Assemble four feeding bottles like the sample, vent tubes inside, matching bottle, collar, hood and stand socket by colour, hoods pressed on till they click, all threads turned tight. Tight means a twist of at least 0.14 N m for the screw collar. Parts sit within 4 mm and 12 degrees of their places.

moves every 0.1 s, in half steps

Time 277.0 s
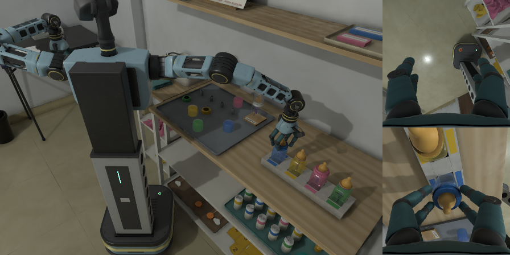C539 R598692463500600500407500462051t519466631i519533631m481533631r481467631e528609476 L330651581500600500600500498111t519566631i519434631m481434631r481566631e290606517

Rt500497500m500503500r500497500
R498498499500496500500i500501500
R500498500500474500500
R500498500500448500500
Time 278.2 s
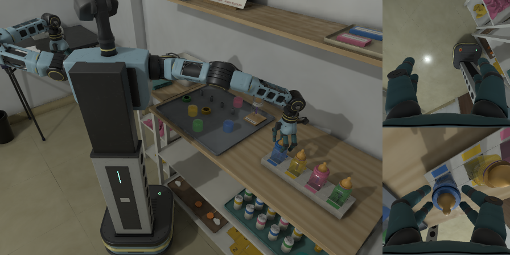C539 R598692463500600500528500404055t519465631i519536631m481535631r481465631e525614471 L330651581500600500600500498111t519566631i519434631m481434631r481566631e290606517

R498498499500372500500e496510492
R498498499500372500500
R498498499500372500500
R499498502500372500500
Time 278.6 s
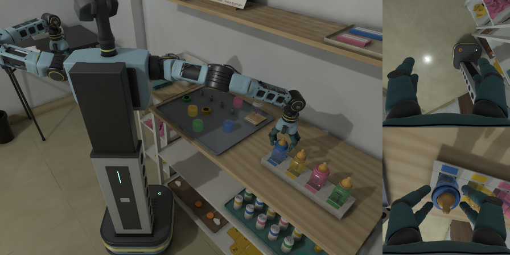C539 R598692463501600500587499450055t519465631i519536631m481535631r481465631e524616469 L330651581500600500600500498111t519566631i519434631m481434631r481566631e290606517

R499500502499372502500
R499500502499374502500
R498500499500374500500
R498498499500374500500e499506496
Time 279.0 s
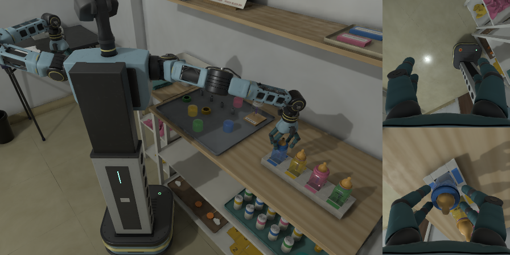C539 R598692463500600500597500523055t519465631i519536631m481535631r481465631e524618468 L330651581500600500600500498111t519566631i519434631m481434631r481566631e290606517

R498498499500372500500
R500498500500374500500
R500500500500388500500
R499500502500410500500
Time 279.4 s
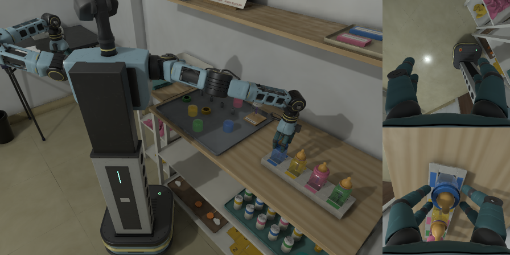C539 R598692463500600500559500581055t519465631i519536631m481535631r481465631e523620467 L330651581500600500600500498111t519566631i519434631m481434631r481566631e290606517

R497498501500444500500
R497498501500472500500
hold
Rt500505500i500495500m500495500r500505500
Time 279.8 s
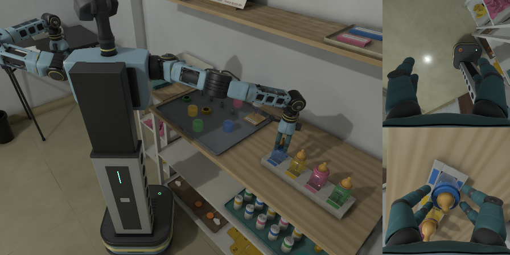C539 R597692463500600500543500590054t519465631i519535631m481535631r481465631e523621467 L330651581500600500600500498111t519566631i519434631m481434631r481566631e290606517

R500500500
Rt500505500i500495500r500505500
Rt500505500i500495500m500495500r500505500
Ri500496500r500505500
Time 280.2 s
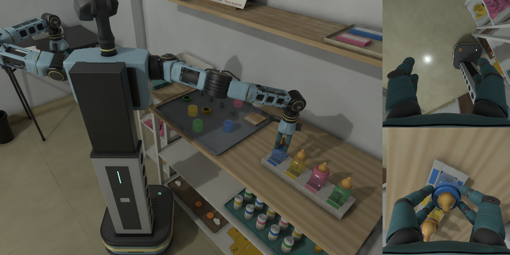C539 R598692463500600500543500590043t519471631i519530631m481530631r481470631e523621467 L330651581500600500600500498111t519566631i519434631m481434631r481566631e290606517

Rt499500500i500499500m500496500r500505500
Rt500502500i500495500m500496500
Rt500508498i500486497m500487497r500513497
Rt500515496i500478494m500479494r500522493
Rt500516496i500477493m500477493r500524492
R498498499500504500500
R498500499500526500500t500514496i500477493
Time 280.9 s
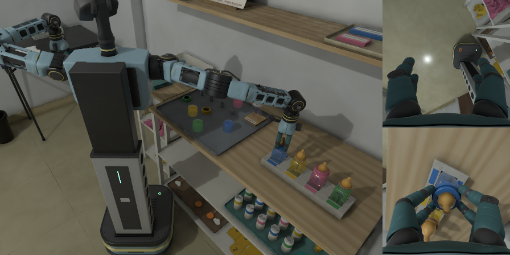C539 R598692463500600500543500590039t519473630i519528631m481528631r481473631e523621467 L330651581500600500600500498111t519566631i519434631m481434631r481566631e290606517

R498500499500552500500
R500500500500584500500r500522493
R499500502500608500500e506488506
R499500502500622500500
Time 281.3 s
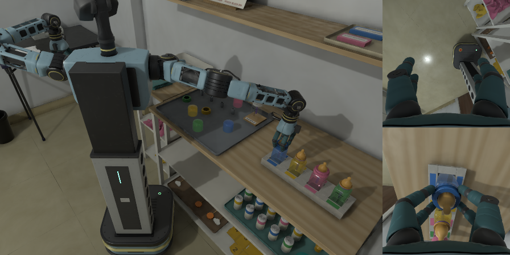C539 R598692463500600500576500565039t519473630i519528631m481528631r481473631e523620467 L330651581500600500600500498111t519566631i519434631m481434631r481566631e290606517

R497500501500626500500
R498500499500628500500
R500500500500628500500
R500500500500628500500e505484510
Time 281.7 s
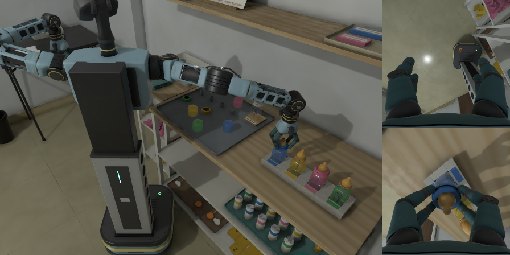C539 R598692463500600500600500495039t519473630i519528631m481528631r481473631e524618468 L330651581500600500600500498111t519566631i519434631m481434631r481566631e290606517

R499500502500628500500
R497500501500628500500
R499500502500628500500
R500500500500628500500
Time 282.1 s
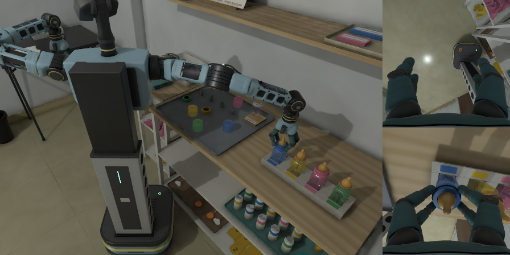C539 R597692463500600500575500434039t519473630i519528631m481528631r481473631e525615470 L330651581500600500600500498111t519566631i519434631m481434631r481566631e290606517

R500500500500628500500
R500500500501628498500
R497500501501628498500e507482511
R497500501501628498500
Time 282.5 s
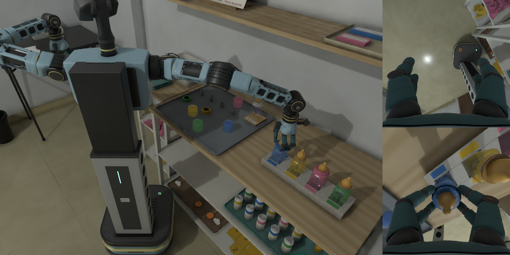C539 R597692463500600500500500400039t519473630i519528631m481528631r481473631e525613471 L330651581500600500600500498111t519566631i519434631m481434631r481566631e290606517

R499500502500628500500
R499500502500628500500
R500500500500624500500
R500498500501610498500
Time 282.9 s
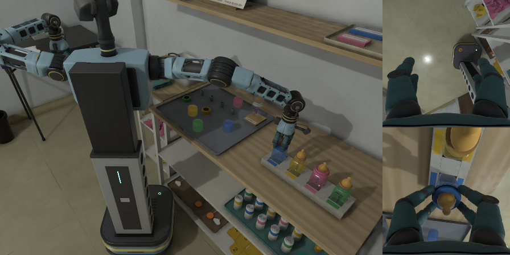C539 R597693463500600500431499428039t519473630i519528631m481528631r481473631e527611474 L330651581500600500600500498111t519566631i519434631m481434631r481566631e290606517

R500498500501590498500
R500498500501558498500
hold
hold
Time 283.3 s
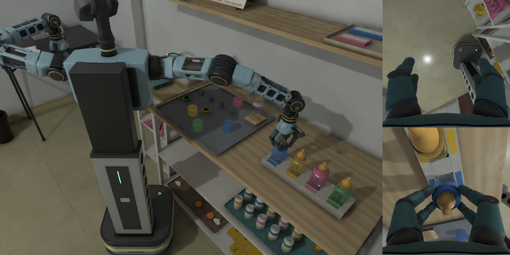C539 R597693463500600500408500462039t519473630i519528631m481528631r481473631e527610475 L330651581500600500600500498111t519566631i519434631m481434631r481566631e290606517

hold
R500498500500500500500
hold
hold
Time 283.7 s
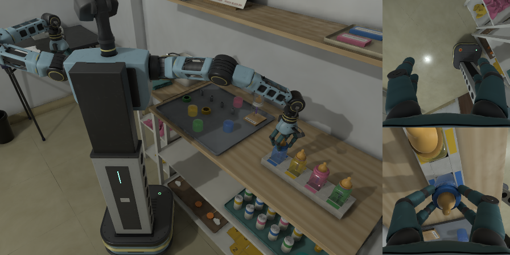C539 R598693463500600500407499462039t519473630i519528631m481528631r481473631e527610475 L330651581500600500600500498111t519566631i519434631m481434631r481566631e290606517

Rt499510498i500482495m500483495r500517495
Rt500503500i500494499m500494499r500506499
Rt500499500i500501500m500501500r500499500
Rt500497500i500503500m500503500r500497500
Rt500495500i500505500m500505500r500495500
Rt500494500i500506500m500506500r500494500
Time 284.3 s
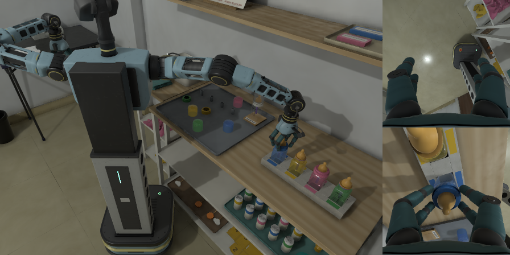C539 R598692463500600500407500462048t519469631i519532631m481532631r481469631e527610475 L330651581500600500600500498111t519566631i519434631m481434631r481566631e290606517

Ri500504500
Ri500502500m500503500
R497500501500496500500m500501500r500499500
R497500501500472500500
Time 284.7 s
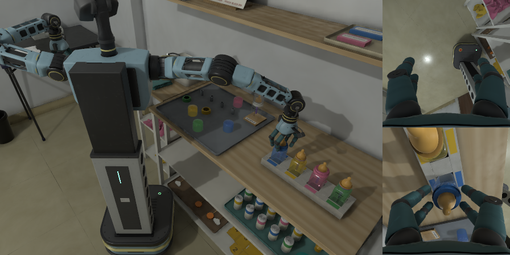C539 R598693463500600500408500461054t519465631i519535631m481535631r481465631e527610475 L330651581500600500600500498111t519566631i519434631m481434631r481566631e290606517

R497500501500444500500
R500498500500410500500e498508493
R500498500500384500500
R498498499500368500500
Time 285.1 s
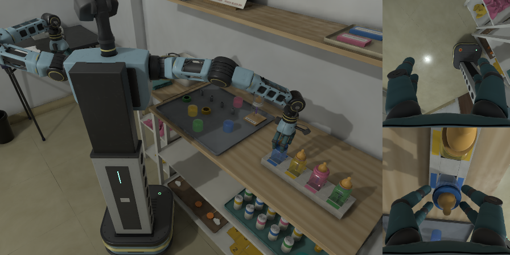C539 R598693463500600500441500419054t519465631i519535631m481535631r481465631e527611473 L330651581500600500600500498111t519566631i519434631m481434631r481566631e290606517

R498500499500364500500
R498498499500362500500
R500498500500362500500e494510492
R500498500500362500500
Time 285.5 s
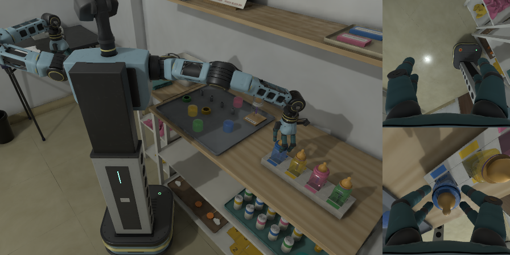C539 R598692463500600500519500402054t519465631i519535631m481535631r481465631e525614471 L330651581500600500600500498111t519566631i519434631m481434631r481566631e290606517

R500500500500364500500
R498500499500364500500
R498500499500362500500
R498498499500362500500
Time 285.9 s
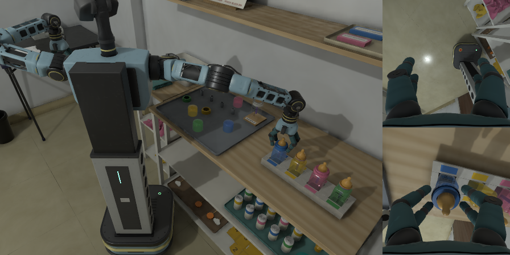C539 R598693463500600500585500447054t519465631i519535631m481535631r481465631e524616469 L330651581500600500600500498111t519566631i519434631m481434631r481566631e290606517

R497498501500362500500
R499498502500362500500e497510495
R500498500500362500500
R500498500499362502500
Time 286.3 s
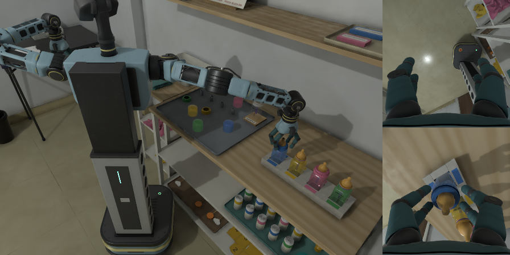C539 R598692463500600500597500526054t519465631i519535631m481535631r481465631e523618468 L330651581500600500600500498111t519566631i519434631m481434631r481566631e290606517

R498498499499362502500
R497500501500362500500
R497500501500366500500
R499500502500380500500e496504499
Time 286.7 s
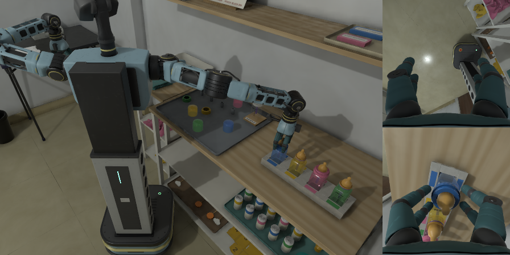C539 R597692463500600500548500588054t519465631i519535631m481535631r481465631e523621467 L330651581500600500600500498111t519566631i519434631m481434631r481566631e290606517

R500498500500402500500
R500498500500438500500
hold
hold
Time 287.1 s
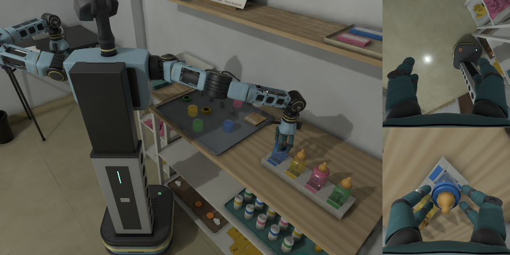C539 R598692463500600500514500599054t519465631i519535631m481535631r481465631e523621467 L330651581500600500600500498111t519566631i519434631m481434631r481566631e290606517

Rt500505500i500495500m500495500r500505500
hold
Ri500495500m500495500r500505500
Rt500505500i500495500m500495500r500505500
Ri500495500m500495500r500505500
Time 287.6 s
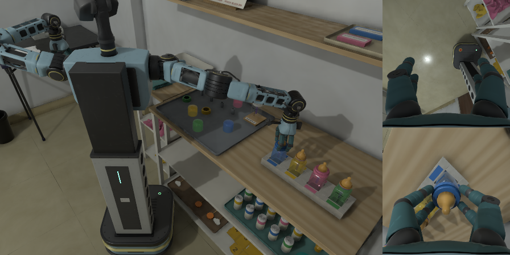C539 R598692463500600500514500599043t519471631i519530631m481529631r481471631e523621467 L330651581500600500600500498111t519566631i519434631m481434631r481566631e290606517

Rt500499500i500501500m500495500r500505500
Rt500502499i500495499r500504499
Rt500509498i500486497m500487497r500513497
Rt500515497i500477494m500479494r500521494
Rt499515497i500476493m500477493r500523493
R497498501500504500500
R497500501500526500500
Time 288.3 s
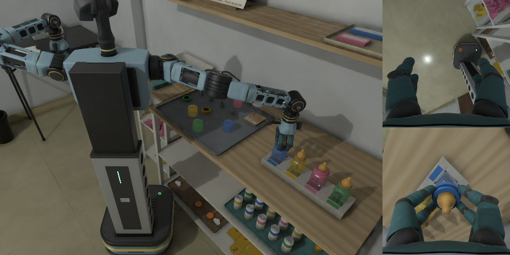C539 R597692463500600500516500599039t519473630i519528631m481527631r481473631e523621467 L330651581500600500600500498111t519566631i519434631m481434631r481566631e290606517

R499500502500552500500
R500502500500584500500
R500502500500608500500
R500502500500622500500
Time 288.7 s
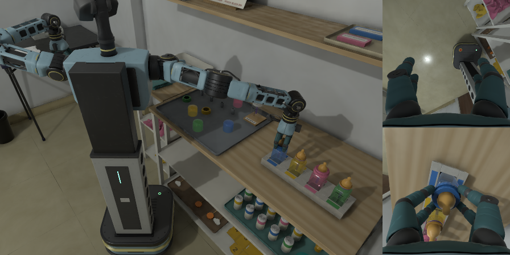C539 R597692463500600500561500579039t519473630i519528631m481527631r481473631e523621467 L330651581500600500600500498111t519566631i519434631m481434631r481566631e290606517

R499500502500626500500e503486505
R499500502500628500500
R499500502500628500500
R500502500500628500500
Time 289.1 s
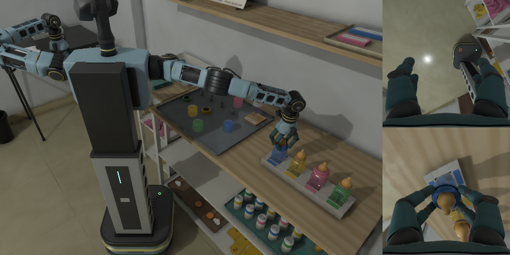C539 R597693463500600500599500515039t519473630i519528631m481527631r481473631e524619468 L330651581500600500600500498111t519566631i519434631m481434631r481566631e290606517

R500502500500628500500
R500502500500628500500e503484509
R499500502500628500500
R499500502500628500500
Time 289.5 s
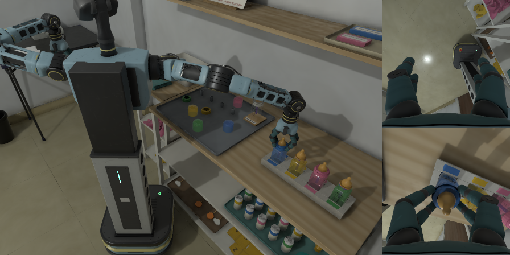C539 R598693463500600500582500443039t519473630i519528631m481527631r481473631e525617469 L330651581500600500600500498111t519566631i519434631m481434631r481566631e290606517

R499500502500628500500
R500500500501628498500
R500500500501628498500
R498500499500628500500
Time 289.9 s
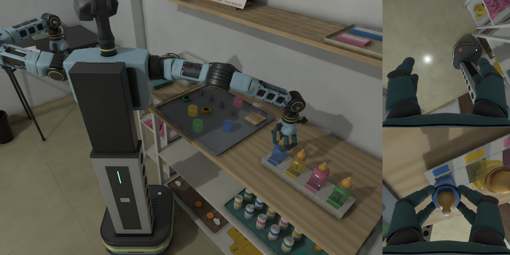C539 R597693463500600500520500402039t519473630i519528631m481527631r481473631e525615470 L330651581500600500600500498111t519566631i519434631m481434631r481566631e290606517

R499502502500628500500
R500500500500628500500e508484515
R500500500500624500500
R500500500500610500500
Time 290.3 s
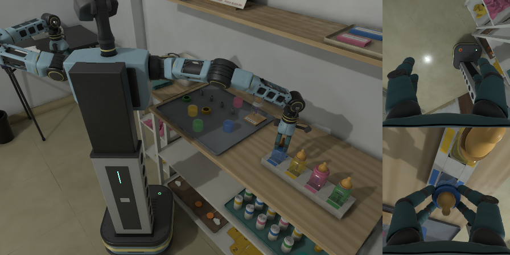C539 R597693463500600500448500415039t519473630i519528631m481527631r481473631e526612473 L330651581500600500600500498111t519566631i519434631m481434631r481566631e290606517

R500500500500590500500
R500500500500558500500
R500500500500530500500
hold
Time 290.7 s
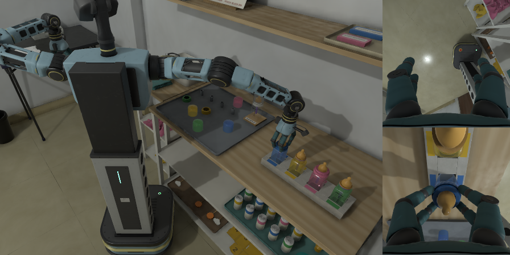C539 R597693463500600500425500434041t518471631i519529631m481527631r481475631e527611474 L330651581500600500600500498111t519566631i519434631m481434631r481566631e290606517

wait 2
Rt501515496r500519494
Re495514488
Re487526477
Re481544467
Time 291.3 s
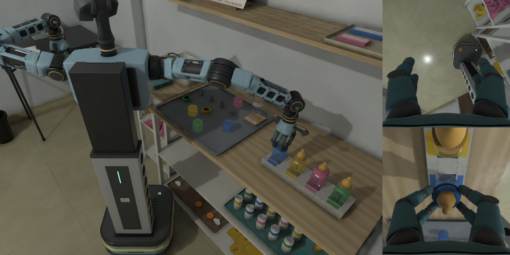C539 R597693463500600500425500434041t519472631i519529631m481527631r481475631e526613472 L330651581500600500600500498111t519566631i519434631m481434631r481566631e290606517

R501500498e480552466
Re483562469
Re487562477
Re488550484
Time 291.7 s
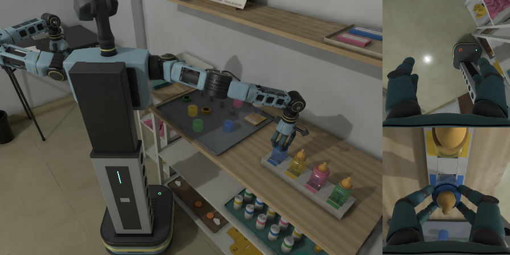C539 R597693463500600500425500434041t519472631i519529631m481527631r481475631e523622467 L330651581500600500600500498111t519566631i519434631m481434631r481566631e289606517

hold
hold
hold
hold
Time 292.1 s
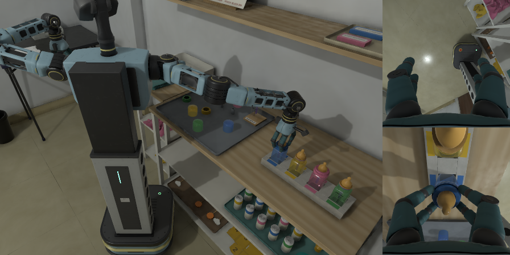C539 R597693463500600500425500434041t519472631i519529631m481527631r481475631e522626466 L330651581500600500600500498111t519566631i519434631m481434631r481566631e289606517

R501500498500504500500
R501500498500502500500t500511497i499482495m499484495r499514495
Rt500504499i500494499m500494499r500505499
Rt500499500i500501500m500501500r500499500
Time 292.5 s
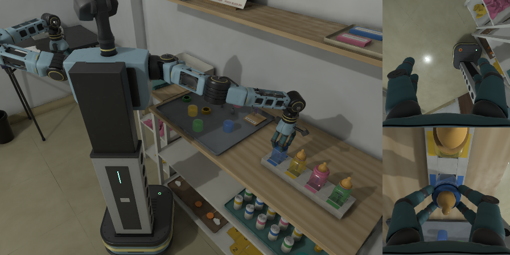C539 R597693463500600500426500433042t519471631i519529631m481527631r481474631e522626466 L330651581500600500600500498111t519566631i519434631m481434631r481566631e289606517

Rt500497500i500503500m500503500r500497500
Rt500495500i500505500m500505500r500495500
Rt500493500i500507500m500508500r500489500
Rt500495500m500507500r500489500
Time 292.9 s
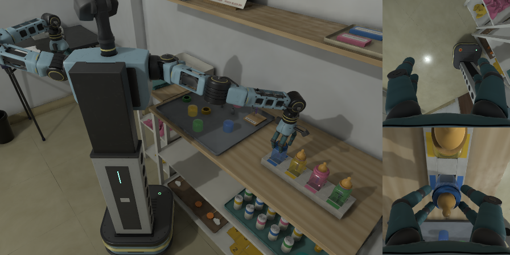C539 R598693463500600500424500435054t519465631i519535631m481533631r481467631e522626466 L330651581500600500600500498111t519566631i519434631m481434631r481566631e289606517

Rt500498500i500502500m500504500r500494500
R499496502
R499478502r500501500
R499456502
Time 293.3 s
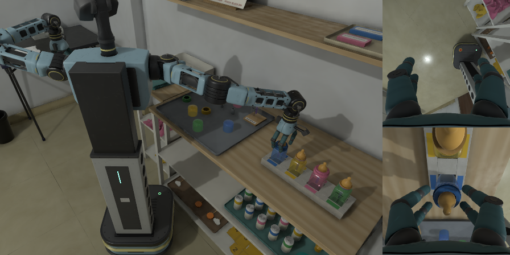C539 R598691463500600500424500435057t519464631i519536631m481536631r481463631e522626466 L330651581500600500600500498111t519566631i519434631m481434631r481566631e289606517

R497426501500498500500
R496404507500492500500
R492400531500480500500
R488412563500466500500
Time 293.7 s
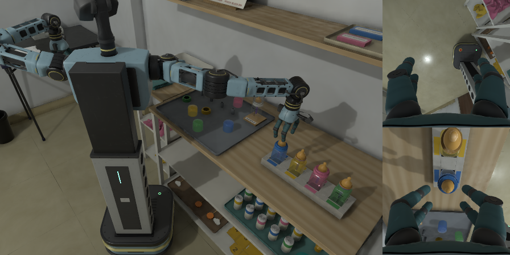C539 R597676466500600500429500430056t519464631i519536631m481536631r481464631e521619465 L330651581500600500600500498111t519566631i519434631m481434631r481566631e289606517

R482440595500458500500
R477464615500452500500
R474486624502452501500
R472498625502452501500
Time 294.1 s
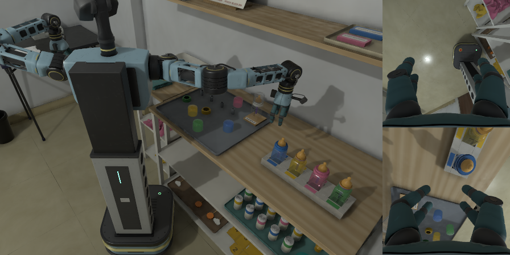C539 R594670485501600499450500413056t519464631i519536631m481536631r481464631e520614465 L330651581500600500600500498111t519566631i519434631m481434631r481566631e289606517

R470504625502452501500
R467506626502452501500
R466506625502452501500
R464506625501452503500
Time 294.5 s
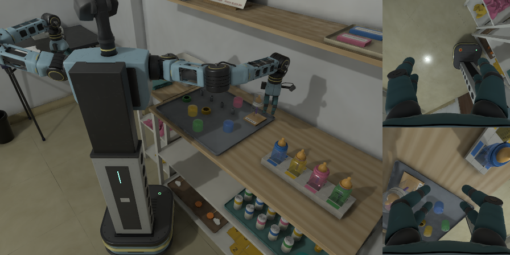C539 R588671506501600500476500403056t519464631i519536631m481536631r481464631e522614467 L330651581500600500600500498111t519566631i519434631m481434631r481566631e289606517

R460506624501452503500
R455506620502452501500
R450506616502452501500
R446506615502454501500
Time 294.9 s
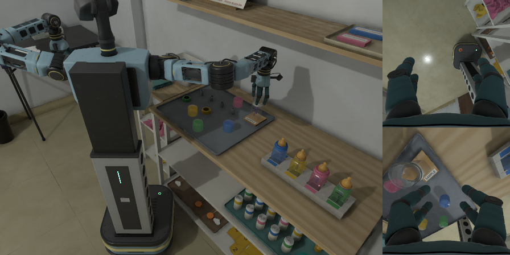C539 R581672527500600500505500400056t519464631i519536631m481536631r481464631e526614472 L330651581500600500600500498111t519566631i519434631m481434631r481566631e289606517

R440504613500454500500
R437506610500454500500
R432506606502452501500
R427506602502452501500e528512545
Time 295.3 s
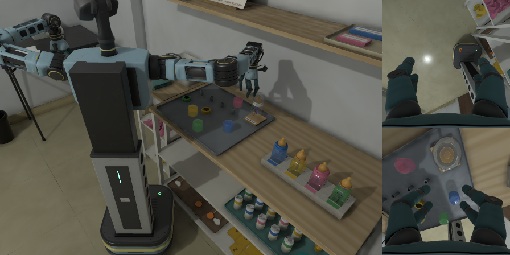C539 R570673546500600499533499405056t519464631i519536631m481536631r481464631e531614479 L330651581500600500600500498111t519566631i519434631m481434631r481566631e289606517

R419504600502452501500e527514547
R415506594502454501500e526516549
R410506590502454501500e525514552
R405506585501454503500e524518554
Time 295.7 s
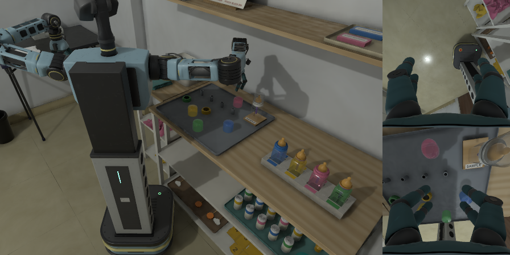C539 R556674563501600500557499418056t519464631i519536631m481536631r481464631e536617488 L330651581500600500600500498111t519566631i519434631m481434631r481566631e289606517

R403504580501454503500
R399504577502452501500
R397506572500452500500
R394506568500452500500
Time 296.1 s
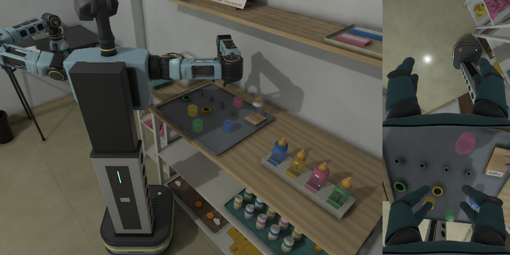C539 R538675576501600499578499438056t519464631i519536631m481536631r481464631e540619498 L330652581500600500600500498111t519566631i519434631m481434631r481566631e289606517

R390504565501454503500
R390504561501454503500
R388504558501454503500
R387506556500454500500
